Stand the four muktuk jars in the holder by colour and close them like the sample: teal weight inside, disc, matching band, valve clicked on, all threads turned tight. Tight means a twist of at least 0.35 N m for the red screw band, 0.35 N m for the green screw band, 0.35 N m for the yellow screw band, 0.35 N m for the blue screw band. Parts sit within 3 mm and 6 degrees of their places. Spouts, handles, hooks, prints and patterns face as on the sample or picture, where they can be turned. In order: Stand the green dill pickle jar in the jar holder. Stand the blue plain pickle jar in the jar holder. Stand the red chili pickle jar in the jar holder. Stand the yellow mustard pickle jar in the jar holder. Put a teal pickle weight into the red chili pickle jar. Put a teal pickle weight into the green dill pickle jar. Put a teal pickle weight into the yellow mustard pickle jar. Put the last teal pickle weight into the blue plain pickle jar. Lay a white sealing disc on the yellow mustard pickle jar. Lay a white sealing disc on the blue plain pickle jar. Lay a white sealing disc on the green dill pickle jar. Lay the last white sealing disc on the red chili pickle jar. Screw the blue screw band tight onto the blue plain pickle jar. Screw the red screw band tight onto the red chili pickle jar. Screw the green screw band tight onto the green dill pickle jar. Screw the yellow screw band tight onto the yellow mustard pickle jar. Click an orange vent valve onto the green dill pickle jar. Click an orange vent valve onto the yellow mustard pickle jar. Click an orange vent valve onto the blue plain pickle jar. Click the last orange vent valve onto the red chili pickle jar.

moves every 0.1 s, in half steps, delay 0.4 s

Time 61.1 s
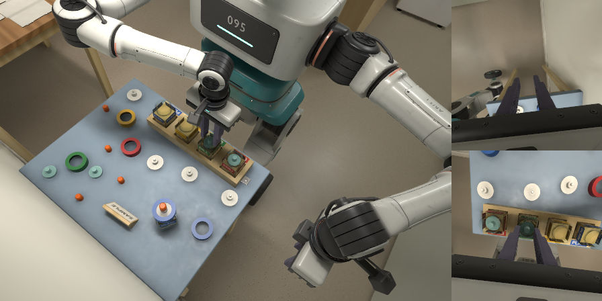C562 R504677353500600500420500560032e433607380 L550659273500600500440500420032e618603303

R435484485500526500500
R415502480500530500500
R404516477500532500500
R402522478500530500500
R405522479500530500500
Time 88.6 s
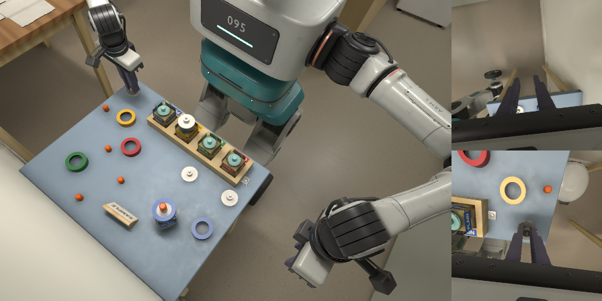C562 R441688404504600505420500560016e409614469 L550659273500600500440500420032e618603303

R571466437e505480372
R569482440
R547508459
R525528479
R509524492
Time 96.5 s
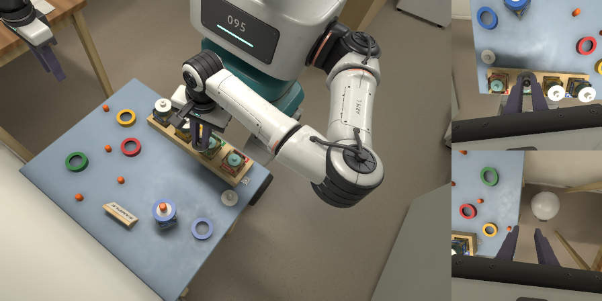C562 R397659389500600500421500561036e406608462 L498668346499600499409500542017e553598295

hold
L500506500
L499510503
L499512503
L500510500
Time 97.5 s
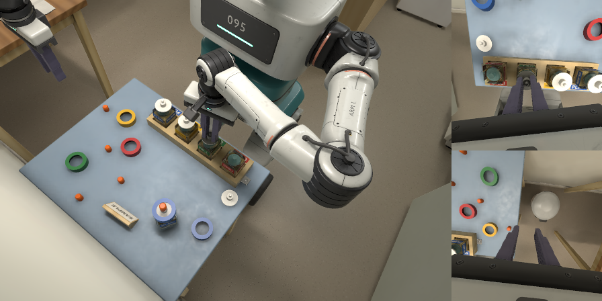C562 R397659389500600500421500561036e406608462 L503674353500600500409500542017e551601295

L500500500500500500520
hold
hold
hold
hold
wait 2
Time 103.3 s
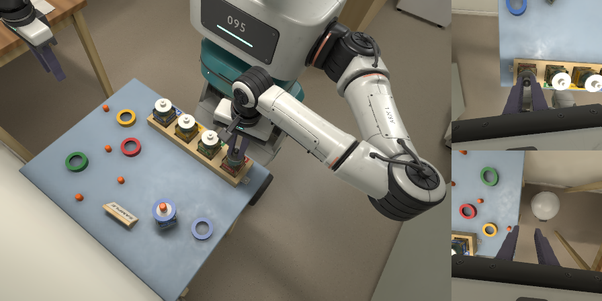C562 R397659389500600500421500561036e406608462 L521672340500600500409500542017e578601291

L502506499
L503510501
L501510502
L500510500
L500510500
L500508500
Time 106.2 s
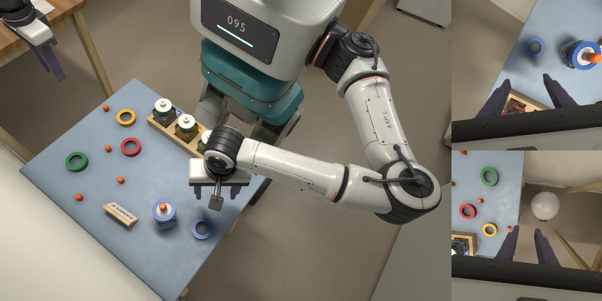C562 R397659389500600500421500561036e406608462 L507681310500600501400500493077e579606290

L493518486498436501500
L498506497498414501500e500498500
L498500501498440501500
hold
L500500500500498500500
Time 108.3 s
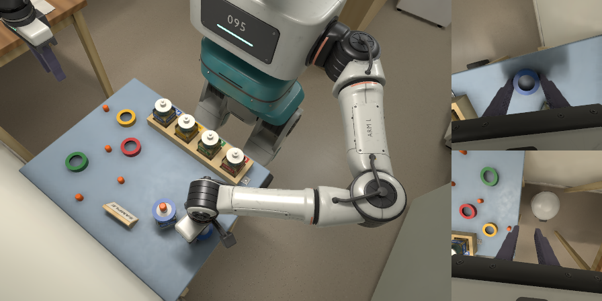C562 R397659389500600500421500561036e406608462 L500700295500600500432500426057e573615291

L500500500500500500490
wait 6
L499474503
L497446509500496500500
L490426525500484500500
L483420547500474500500
L474432570502470499500
L468450583502468499500
L466460590500466500500e442474510
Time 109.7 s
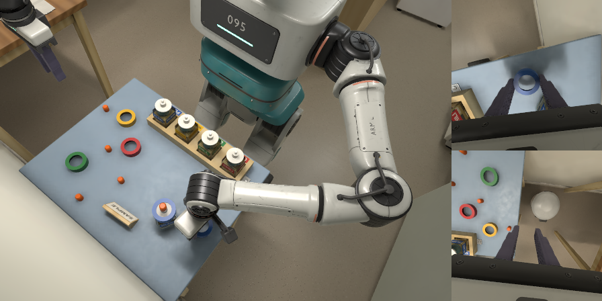C562 R397659389500600500421500561036e406608462 L500693297500600500435499424057e574613291

L463466594500466500500e435470514
L463468594502468499500e436478516
L463468594503468501500
L465468592501468502500
L463468594500468500500
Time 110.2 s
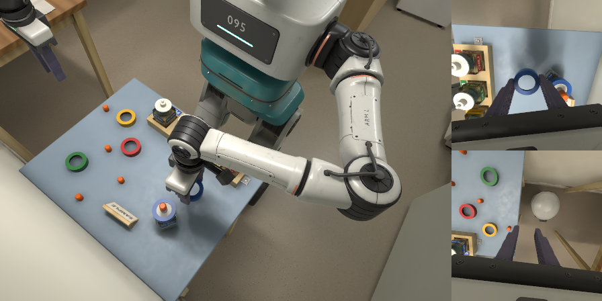C562 R397660389500600500421500561036e406608462 L492677317500600499460499408057e564605292

L463468594500466500500
L463466594501466502500
L465466592501468502500
L466468594503468501500
L465476595502468499500
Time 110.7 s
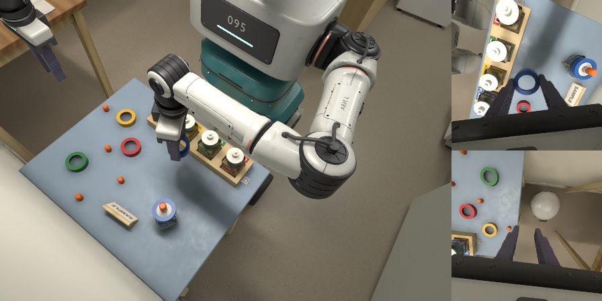C562 R397660389500600500421500561036e406608462 L481667346500600499493499400057e540597301

L462488592500468500500
L469524576501466502500
L479558555501466502500
L490564528501468502500
L497552509501470502500
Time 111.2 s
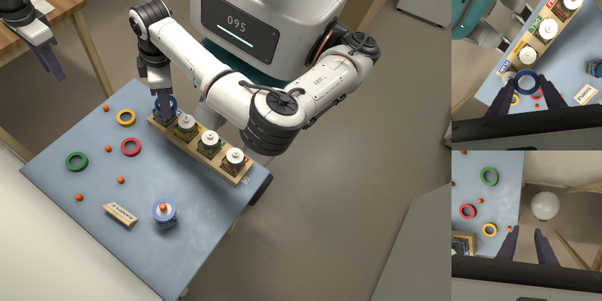C562 R397660389500600500421500561036e406608462 L472660369501600500521499402057e525592313

L500530500501482502500
hold
hold
hold
L502504499
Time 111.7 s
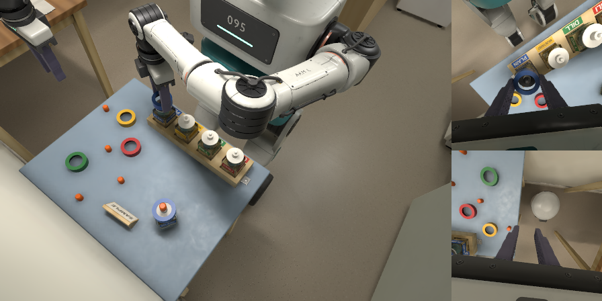C562 R397659389500600500421500561036e406608462 L468673380500600500549500413057e516596322

L502510499
L500512500
L500512500
L500514500
L500512500
L500510500
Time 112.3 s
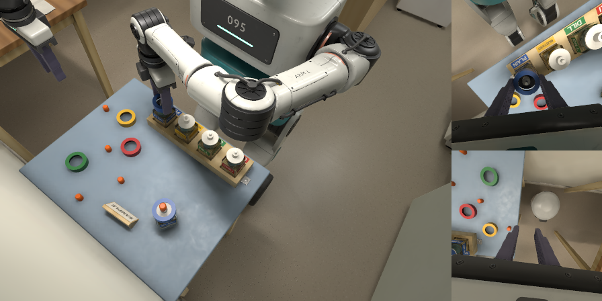C562 R397659389500600500421500561036e406608462 L468675379500600500549500413057e516597322

L500508500
hold
hold
L500504500500544500500
L500504500500588500500
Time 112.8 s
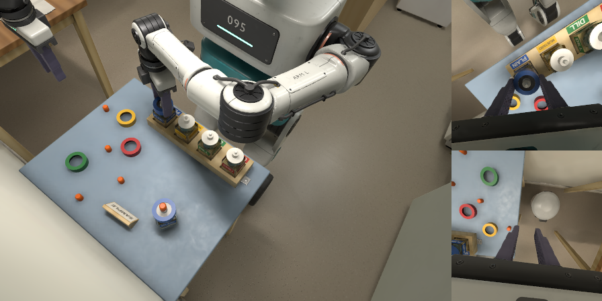C562 R397659389500600500421500561036e406608462 L468678379500600500549500413057e516599322

L500504500500602500500
L502504499500604500500
L502504499500606500500
L502504499500606500500
L502504499500606500500
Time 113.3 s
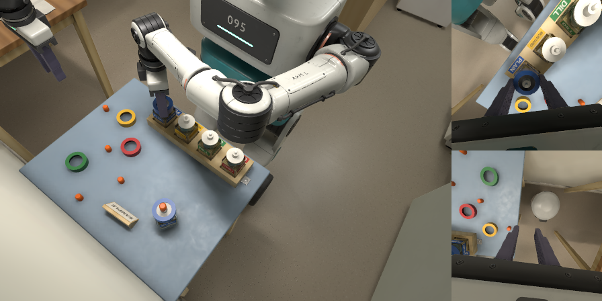C562 R397660389500600500421500561036e406608462 L468678380500600500509500400057e515600322

L502502499500606500500
L501502497500606500500
L500502500500606500500
L500502500500604500500
L500502500500604500500
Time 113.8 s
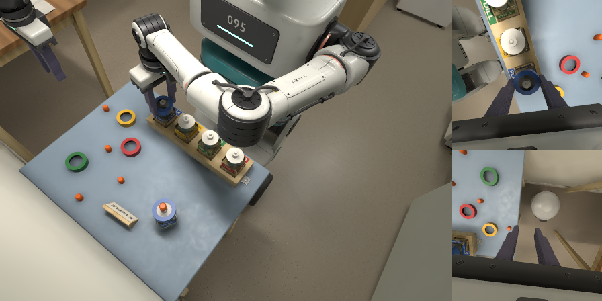C562 R397659389500600500421500561036e406608462 L468678380500600500422500437057e515602322

L500502500500604500500
L500502500500604500500
L500502500500604500500
L500502500500604500500
L498502501500604500500
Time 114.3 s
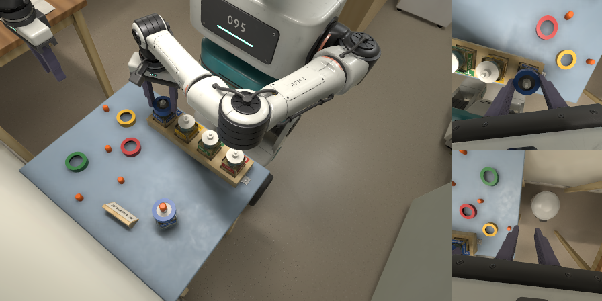C562 R397659389500600500421500561036e406608462 L468678380500600500405500532057e515604321

L498502501500604500500
L498502501500604500500
L498502501500604500500
L498502501500604500500
L498500501500598500500
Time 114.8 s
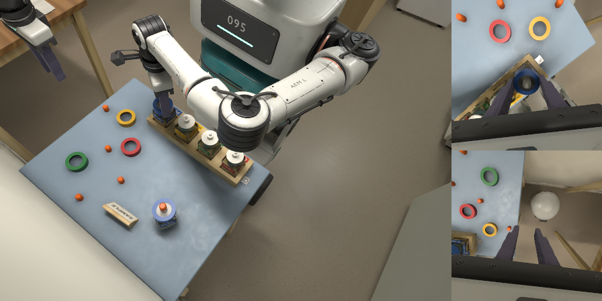C562 R397659389500600500421500561036e406608462 L468678379500600500474500597057e515605321

L498500501501560502500
L498500501501520502500
hold
hold
L498500501500500500510
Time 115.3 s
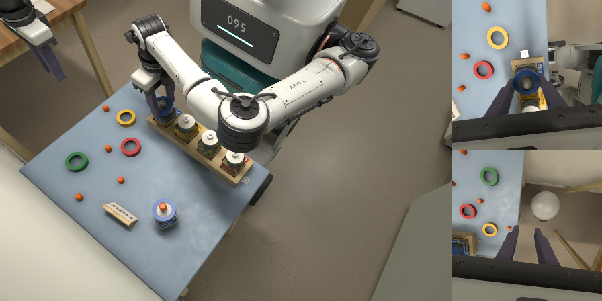C562 R397660389500600500421500561036e406608462 L468678379501600500562500579057e515606321

hold
hold
hold
hold
hold
L500500500500476500500
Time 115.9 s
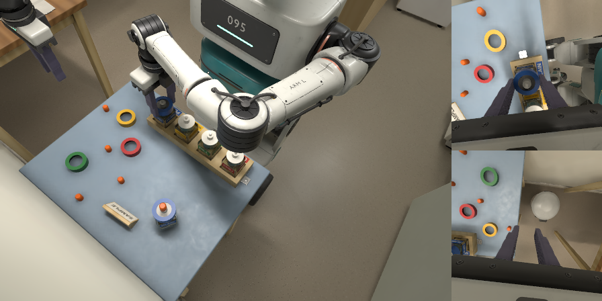C562 R397659389500600500421500561036e406608462 L468678379501600500564500577057e515606321

L500500500500432500500
L500500500500402500500
L500500500500392500500
L500500500500392500500
L500500500500392500500
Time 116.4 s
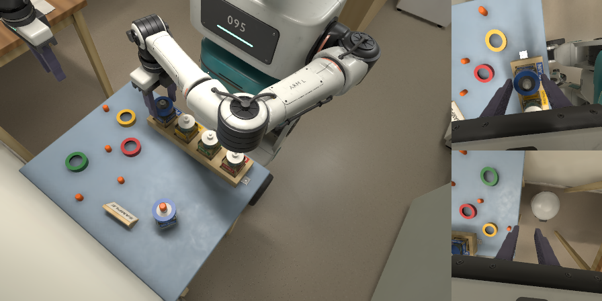C562 R397659389500600500421500561036e406608462 L468678379500600500559500581067e515606321

L500500500500392500500
L500500500500392500500
L500500500500392500500
L501502502500392500500
L501502502500392500500
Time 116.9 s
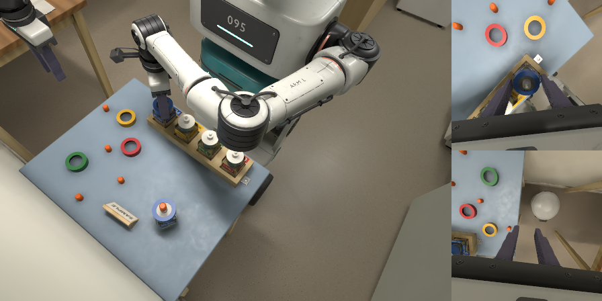C562 R397659389500600500421500561036e406608462 L468678379500600500465500594067e515605321

L500500500500392500500
L500498500500392500500
L500500500500392500500
L500500500501392502500
L500500500501392502500
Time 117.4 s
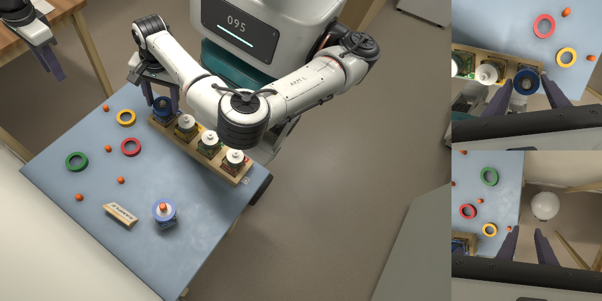C562 R397659389500600500421500561036e406608462 L468678380500600500402500518067e515604322

L500500500500390500500
L500500500500390500500
L500500500500392500500
L502500499500392500500
L500500500500392500500
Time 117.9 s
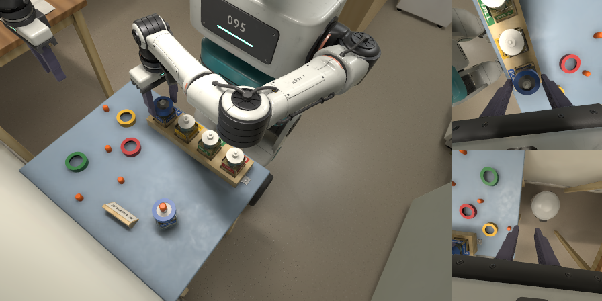C562 R397659389500600500421500561036e406608462 L468678380500600500434500425067e515602322

L500500500500392500500
L500500500500392500500
L500500500500392500500
L500500500500392500500
L500500500500392500500
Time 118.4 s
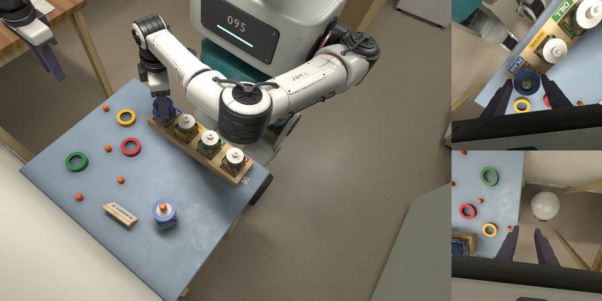C562 R397659389500600500421500561036e406608462 L468678379500600500531500405067e515600322

L500500500500392500500
L500500500500392500500
L500500500500416500500
L500500500500460500500
hold
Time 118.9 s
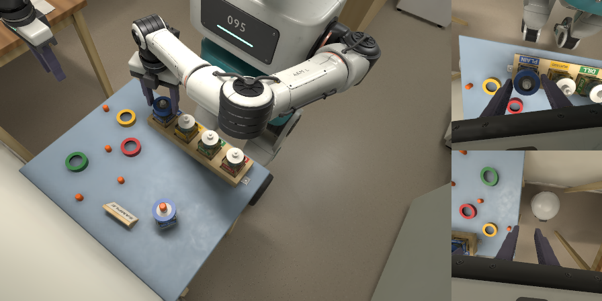C562 R397659389500600500421500561036e406608462 L468678379500600500598500478067e515597323

hold
L500500500500500500479
hold
hold
hold
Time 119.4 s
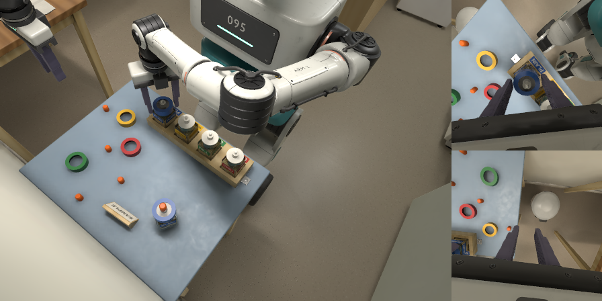C562 R397659389500600500421500561036e406608462 L468678379500600500593500536067e515595323

hold
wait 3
L500500500500546500500
L500500500500592500500
L500500500500606500500
L500500500500606500500
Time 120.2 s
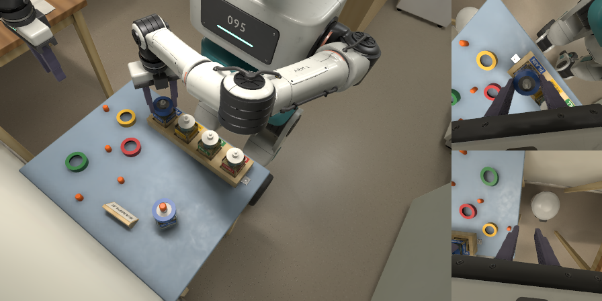C562 R397659389500600500421500561036e406608462 L468678379500600500593500536057e515595323

L500500500500608500500
L500500500500608500500
L500500500500608500500
L500500500500608500500
L498500501500608500500
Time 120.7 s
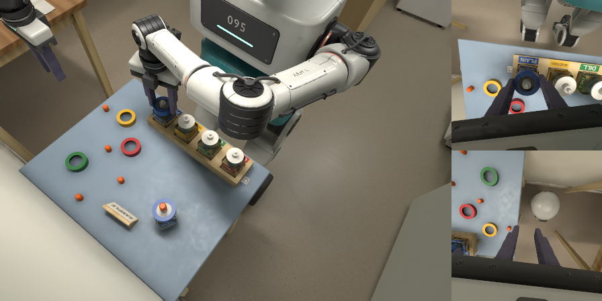C562 R397659389500600500421500561036e406608462 L468679379500600500589500454057e515597323

L498500501500608500500
L498500501500608500500
L498500501501608502500
L498500501501608502500
L498500501501608502500
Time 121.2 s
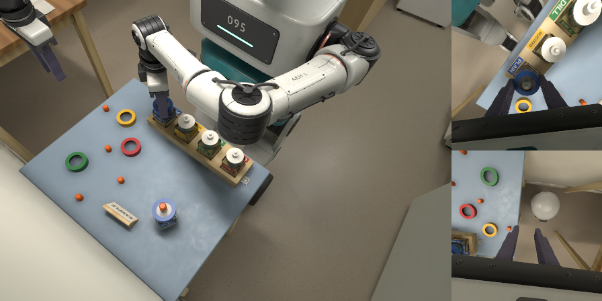C562 R397659389500600500421500561036e406608462 L468679379500600500507500400057e515600322

L498500501501608502500
L498500501501608502500
L499500503500606500500
L499500503500606500500
L499500503500608500500
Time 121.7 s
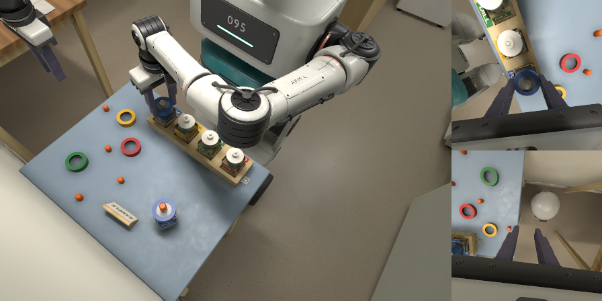C562 R397659389500600500421500561036e406608462 L468679379500600500418500442057e515603322

L501502502501608502500
L501502502503608501500
L499502503502608499500
L499502503500608500500
L501500502500604500500
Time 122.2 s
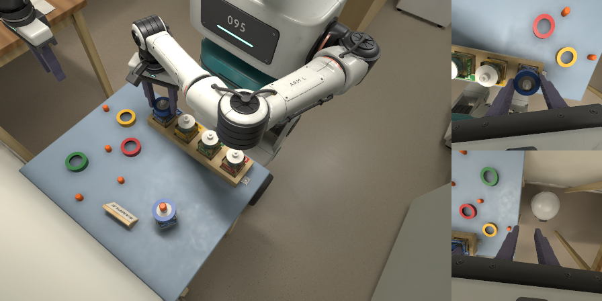C562 R397659389500600500421500561036e406608462 L468679379500600499408500539057e515604322

L501500502500580500500
L501500502500554500500
L501500502502534499500
L501500502502522499500
L501500502500518500500
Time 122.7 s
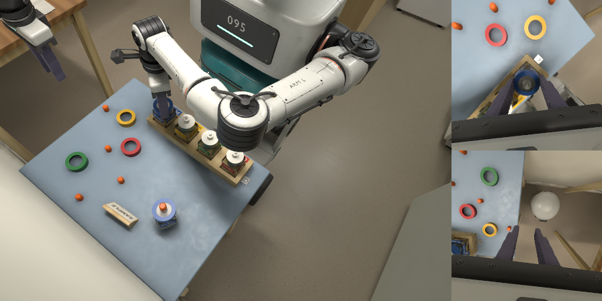C562 R397660389500600500421500561036e406608462 L468679379500600500482500598057e515606321

L501500502500518500500
L501500502502520499500
L501500502502520499500
L501500502500522500500
L500500500500498500500
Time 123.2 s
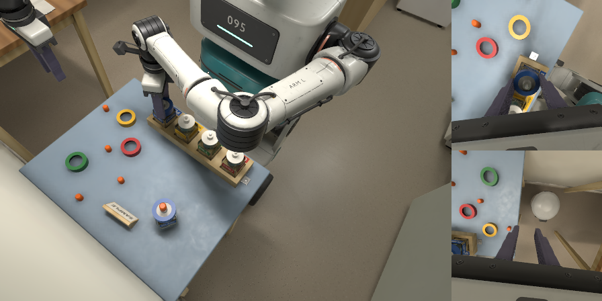C562 R397660389500600500421500561036e406608462 L468679379500600500509500600057e515606321

hold
L500500500500496500500
hold
hold
L499500498500498500512
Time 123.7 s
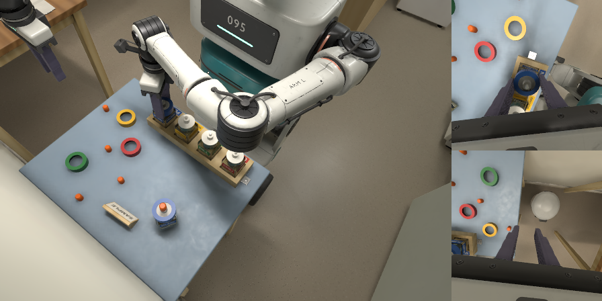C562 R397659389500600500421500561036e406608462 L468679379500600500515500599057e515606321

hold
L499500498500500500500
hold
L500500500
hold
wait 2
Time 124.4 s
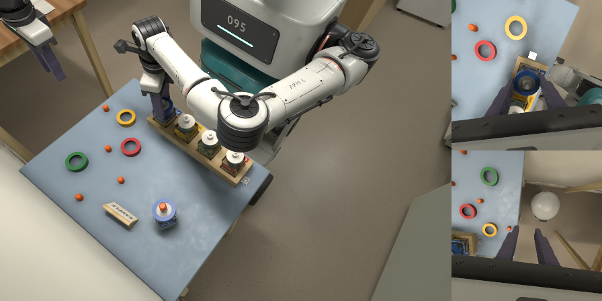C562 R397659389500600500421500561036e406608462 L468679379500600500515500599063e515606321

R518512488500500500540 L502474499
R539526472 L504446495500498500500
R556536461 L514428481500492500500
R567544453 L527426465500486500500
R571548448 L542444444500482500500
R574548449 L555470428500480500500
R574548449 L563488420501478497500
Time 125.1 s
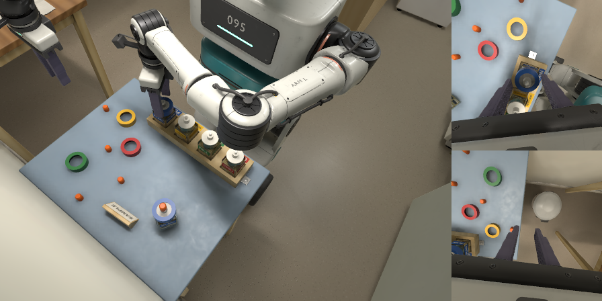C562 R401662386500600500421500561036e406609459 L468673379500600500514500599069e516603321

R573548447e498514432 L563496420501478497500
R571548448 L561500419499478498500
R571546448 L561500419499478498500
R571548451 L561498419499478498500
R564548455 L561498419500480500500
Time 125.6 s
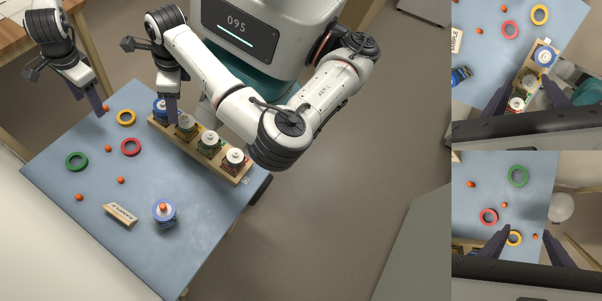C562 R420675372500600500421500562076e404613445 L481661363500600500497500600069e531597307

R549542465 L563500420500480500500
R531534477 L563500420499478498500e602500481
R515520490 L561498419499478498500
L561498419499478498500
L563498420499478498500
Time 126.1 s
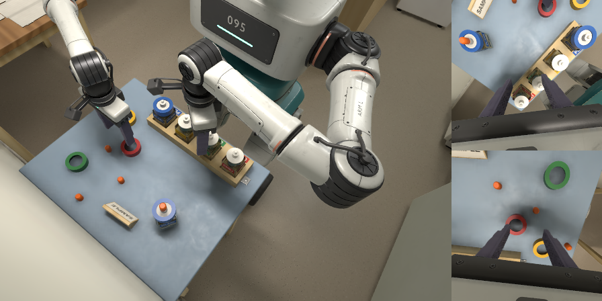C562 R439689358500600500421500562076e406619425 L498660341499600500476500597069e557599294

L561498419499480498500
L561498419499480498500
L561500419499478498500
L561500419499478498500
L561498419500478500500e566502524
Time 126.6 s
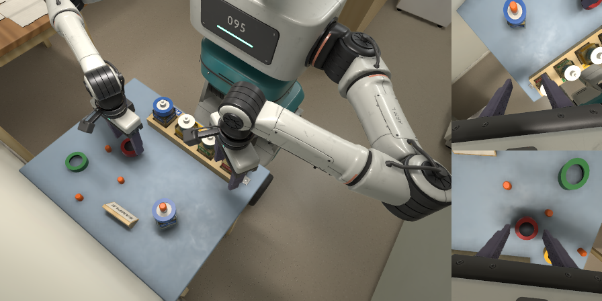C562 R444693355500600500421500562076e407622421 L515660318499600500456500590069e585601291

L561498419500478500500
L563498420499478498500
L561500422499478498500
L558500424499478498500
L546498439497480499500
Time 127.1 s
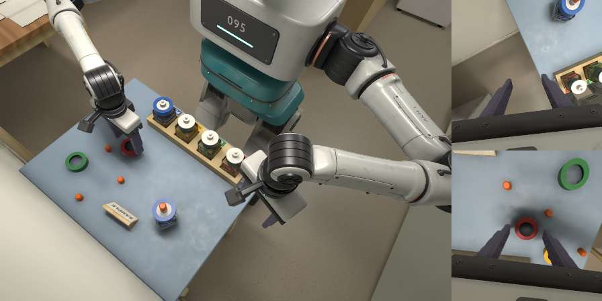C562 R444693355500600500421500561076e407622421 L532660296500600501439499579069e607604296

L532498457497480499500
L517500479
L504500492500496500500
hold
L498500501
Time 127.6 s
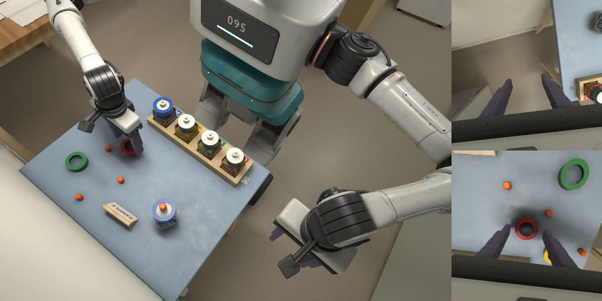C562 R444693355500600500421500561076e407622421 L548660275500600501424499565069e617606301

hold
hold
R500516500
R502532499
R502536499
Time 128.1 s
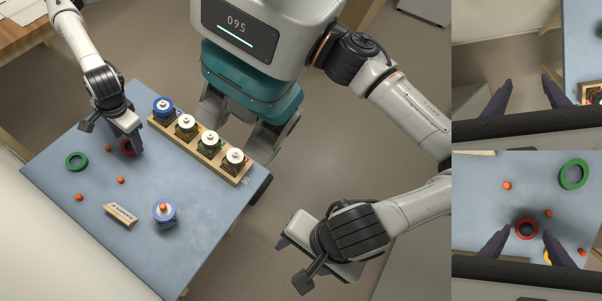C562 R444693355500600500421500561076e407622421 L550659272500600500420500560069e618606302

R500528500
R500514500
R500504500
hold
R500500500500500500473
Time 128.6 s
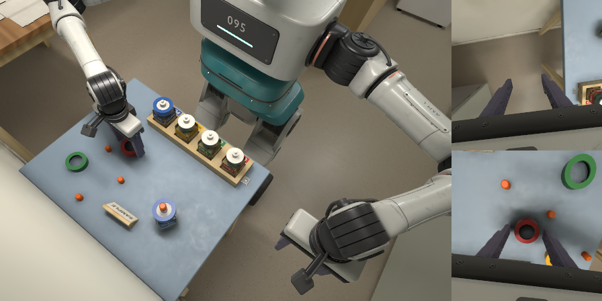C562 R444699355500600500421500561076e407625421 L550660272500600500420500560069e618606302

hold
hold
hold
hold
hold
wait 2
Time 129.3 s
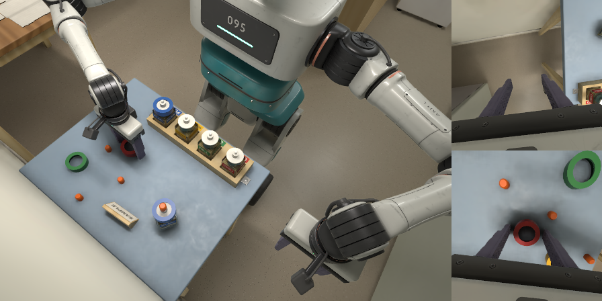C562 R444700355500600500421500561070e408625421 L550660272500600500420500560069e618606302

R515482497500498500490
R534462494500496500500
R557452489500496500500
R574450485500494500500
R583450484500494500500
R587452483500494500500
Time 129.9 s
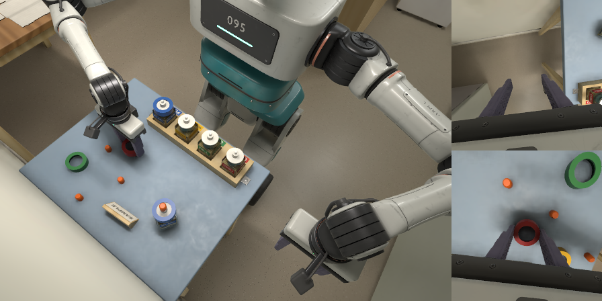C562 R446698355500600500420500561056e408625420 L550659273500600500420500560069e618606302

R588454485502494499500
R587454483502496499500
R586454482500496500500
R586454482499494498500
R587452483499494498500
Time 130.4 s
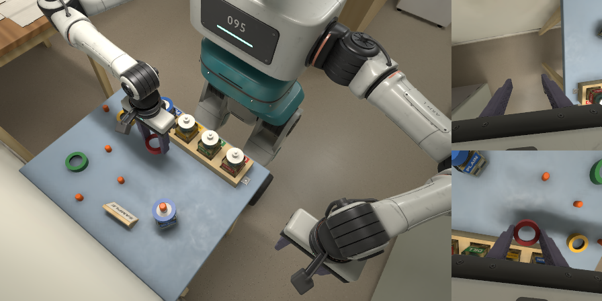C562 R467684351500600500417500556056e413621405 L550659273500600500420500560069e618606302

R587452483500494500500
R587454483500494500500
R587456483499494498500
R589460482499494498500e567452456
R589472482499494498500e568448462
